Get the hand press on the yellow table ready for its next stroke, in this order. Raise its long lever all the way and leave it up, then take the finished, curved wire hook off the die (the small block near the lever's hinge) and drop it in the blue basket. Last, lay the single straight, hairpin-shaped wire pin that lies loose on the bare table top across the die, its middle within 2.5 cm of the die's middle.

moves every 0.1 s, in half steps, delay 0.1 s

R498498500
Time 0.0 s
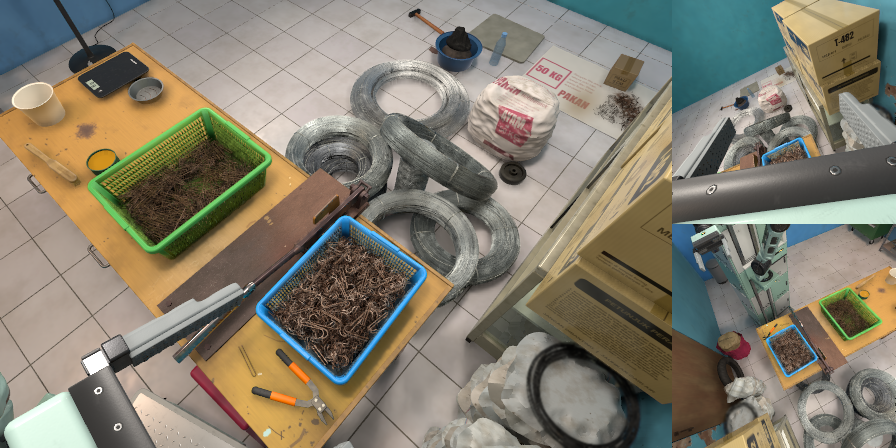C559 R492565262571529563562516423110e400563292

hold
R504502506
R512508516498502500500
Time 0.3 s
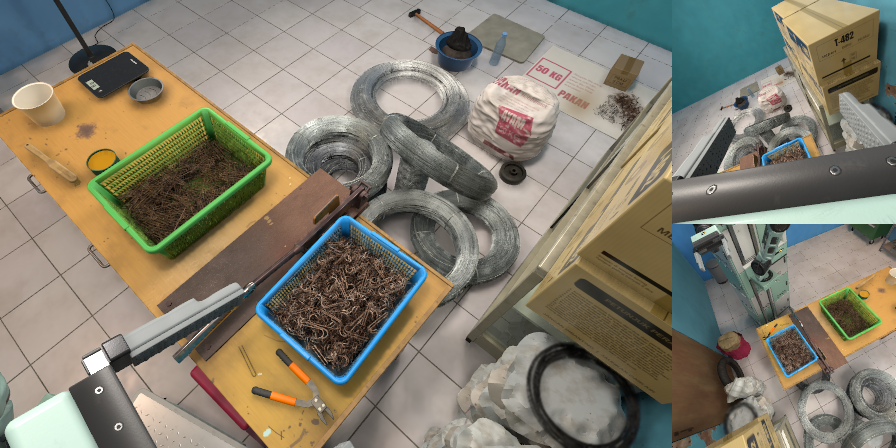C559 R492565262571530563562516423110e400563292

R522516532496504500500e494512522
R530522546492506502500e490518530
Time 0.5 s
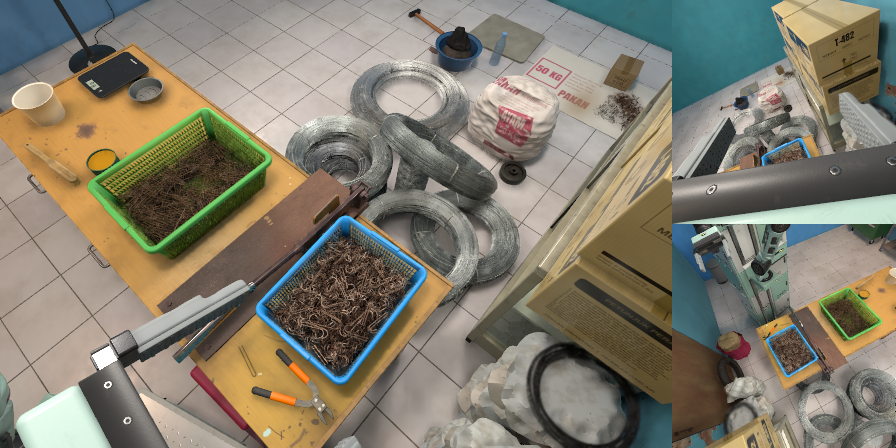C559 R493566264572530563562516423110e400564293

R536530560490508502500e486524536
R542540572490508502500e486532544
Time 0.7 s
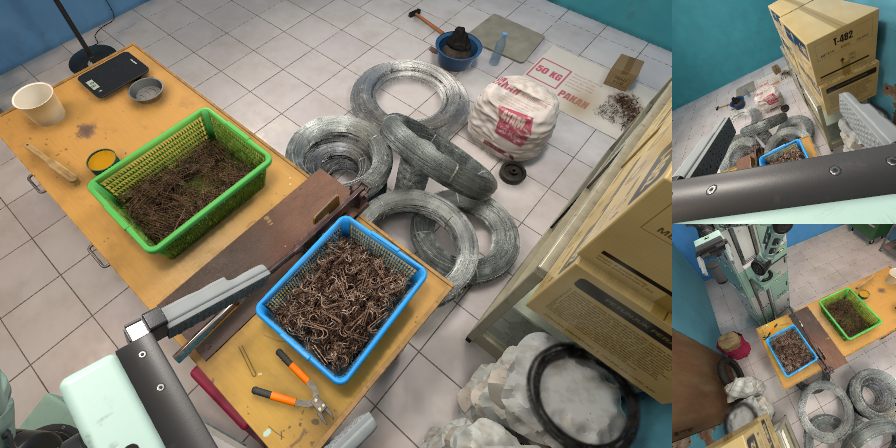C559 R496568268573531561560514421110e399565295

R546550586488510500500e482538552
R548558594486512500500e478544558
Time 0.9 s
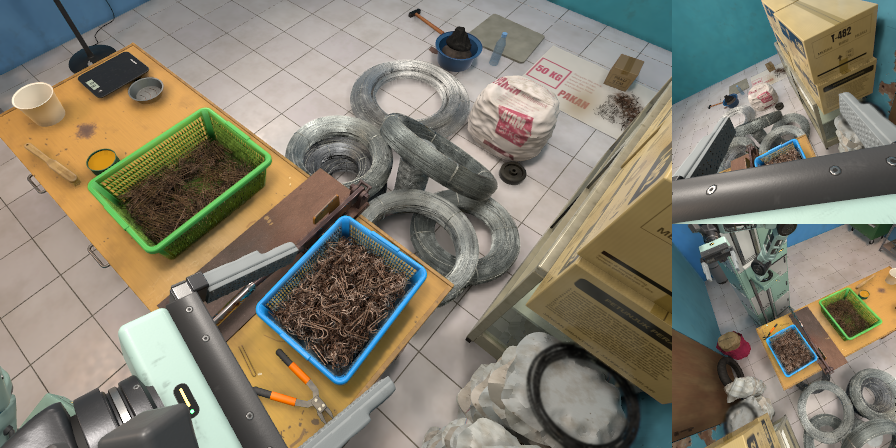C559 R500572275574534558558512419110e398568300

R545568604484514498500e472552562
R541580612484516498500e464560564
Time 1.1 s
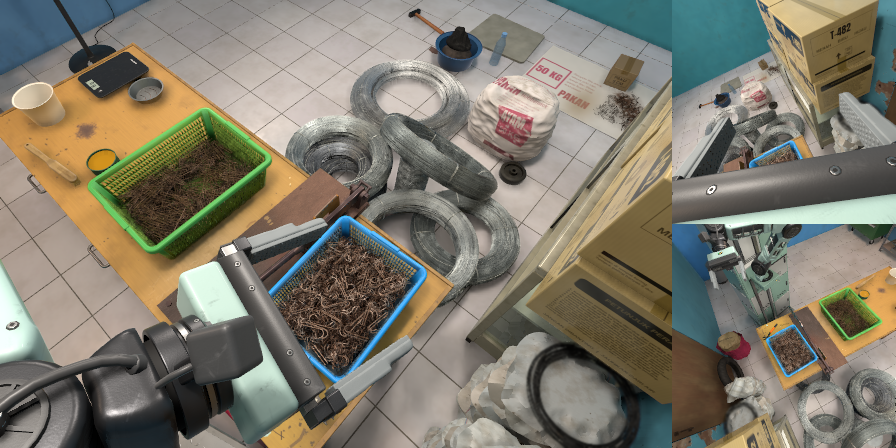C559 R505577284576537554555508417110e396572305

R535592618482516496500e458570566
R525600618480518494500e452576564
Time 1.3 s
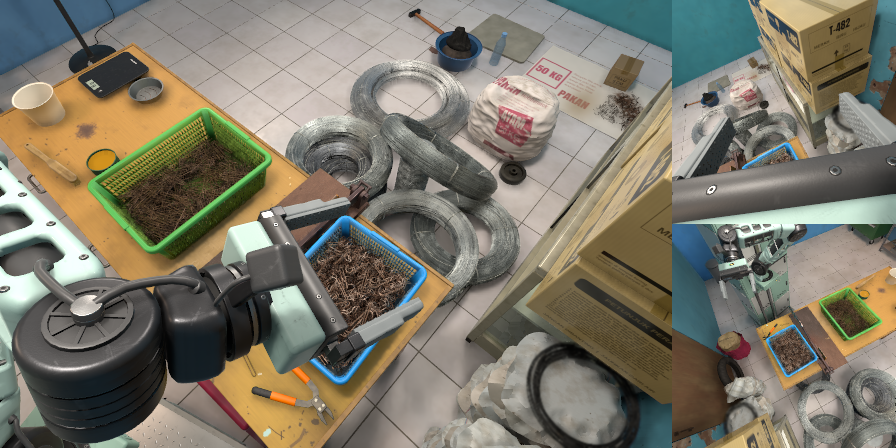C559 R510585294579539548551503414110e393578311

R515610616478520492500e444584562
R503618612478522488500e436592558
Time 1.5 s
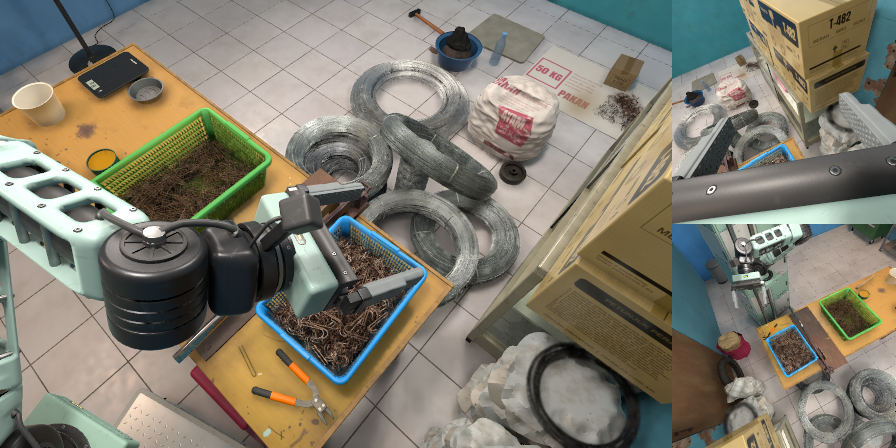C559 R513592303581540543547498412110e389585317

R491622604478522484500e432598552
R475622600480520482500e424602546
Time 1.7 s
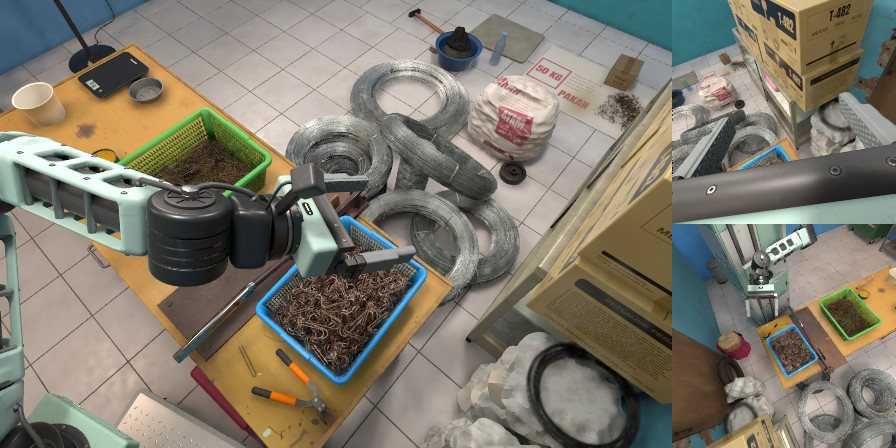C559 R514606317586540532539489409110e383593323

R458608598488518478500e414602534
R429590608506516472500e396596515
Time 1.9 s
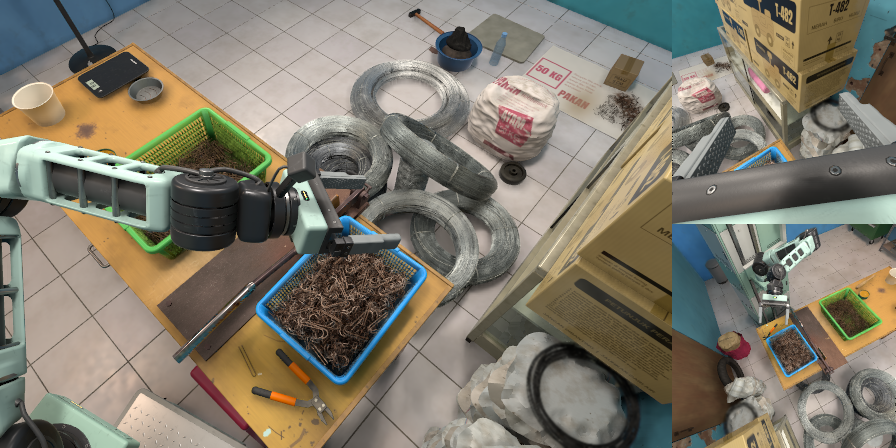C559 R513618327590537523532480407110e376603327

R403562614528512472500e384578493
R389544607546508480500e388560479
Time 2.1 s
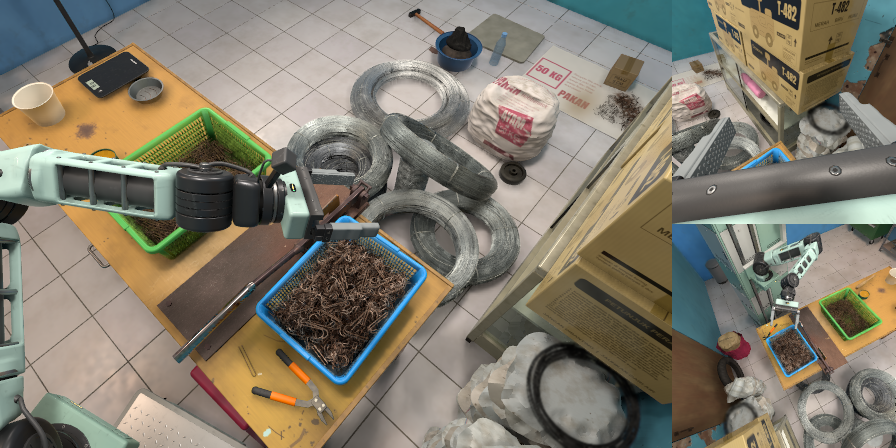C559 R507628337594529518525477406110e366613329

R396544587558506492500e406540474
R412562566564508506500e430522474
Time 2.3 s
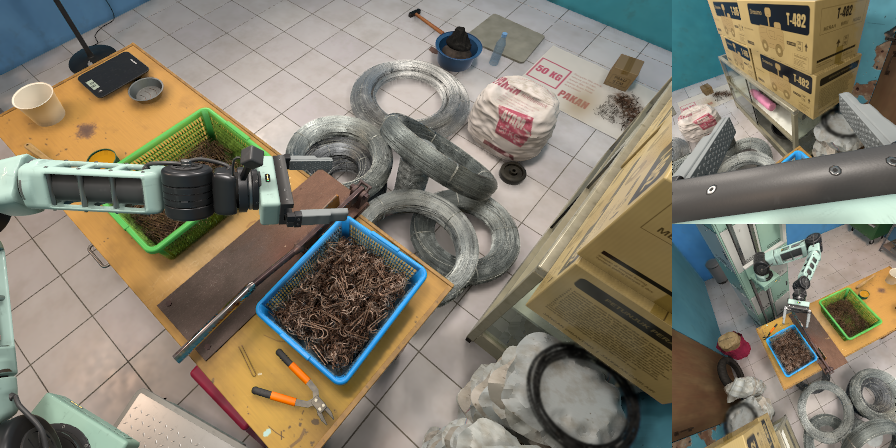C559 R496632348596519519521489403110e355619328

R428586548568512520500e452506478
R440604536568514528500
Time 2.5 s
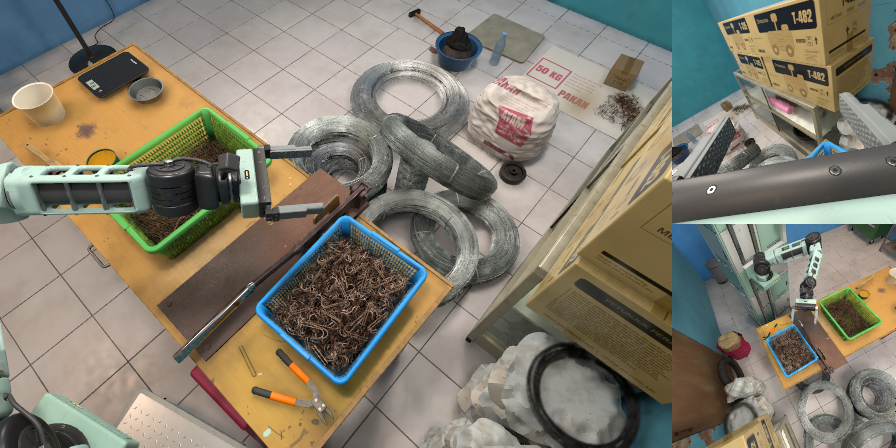C559 R490636354597515520519504402110e347622325

R448612528566518534500
R446616522562520538500
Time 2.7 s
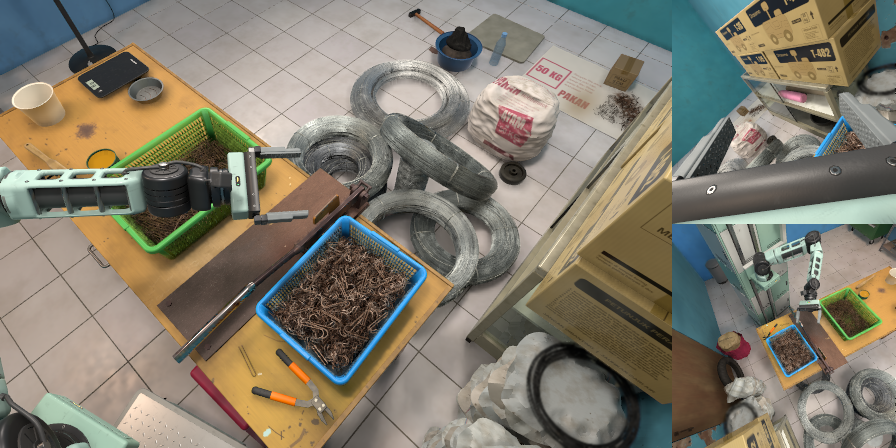C559 R482648359596519520512534407110e344623323

R446610516556522538500e494482492
R444602512550520536500
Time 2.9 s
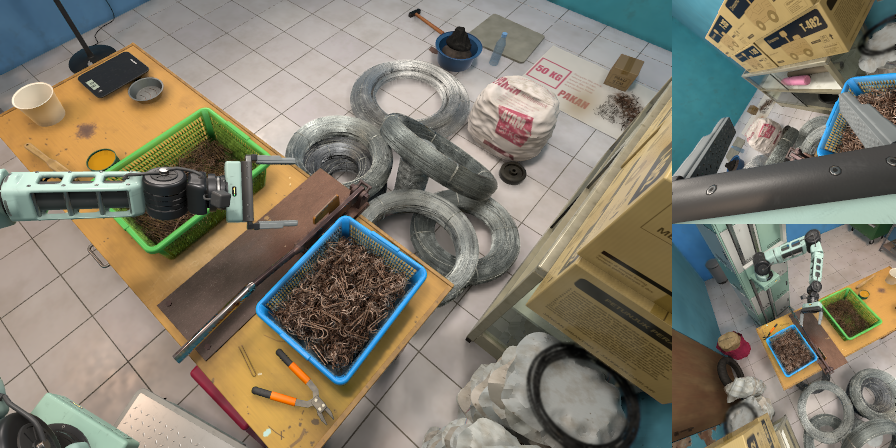C559 R477660362595527518501554416110e343621322

R442598510544522534500
R442588508540520532500
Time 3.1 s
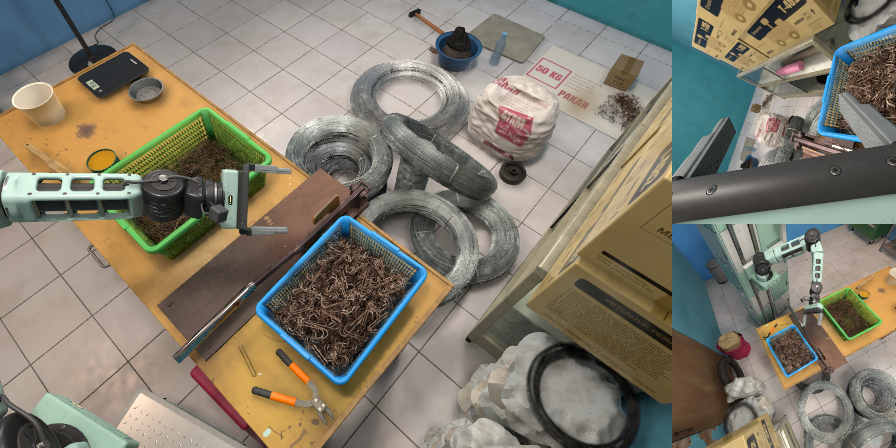C559 R472669363592534517489566426110e343620322

R450570504530518526500
R456556502524516522500
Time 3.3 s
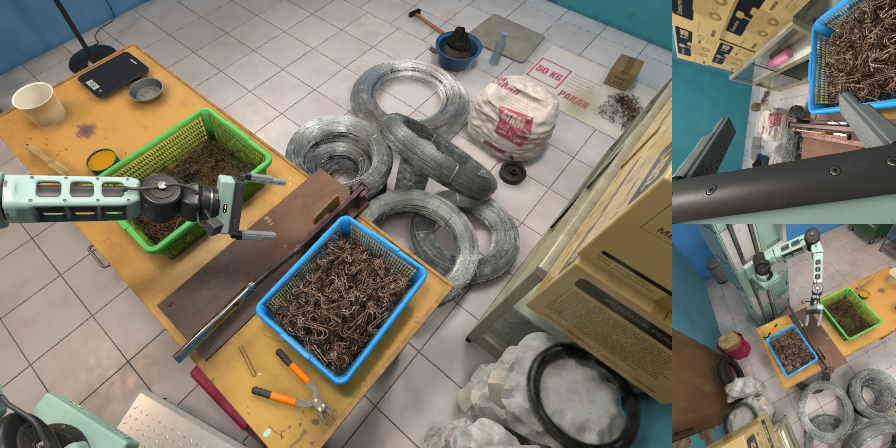C559 R466678364589542516476574437110e342620321

R464542502516512518500
R476528500512508512500
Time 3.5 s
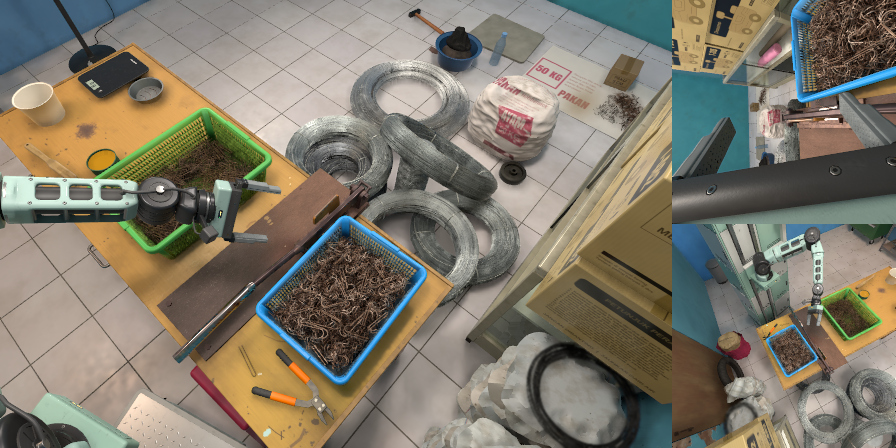C559 R463683364587546515469577444110e342619321

R488514498506504506500
hold
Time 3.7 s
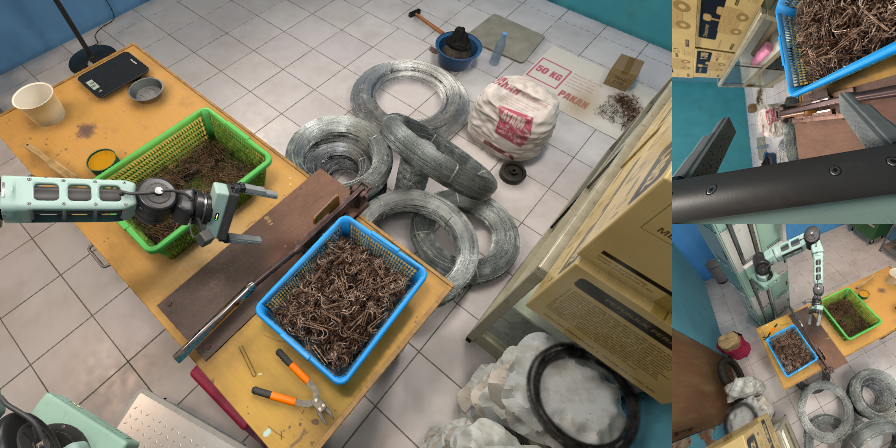C559 R459688365585551514462578450110e342618321

hold
hold
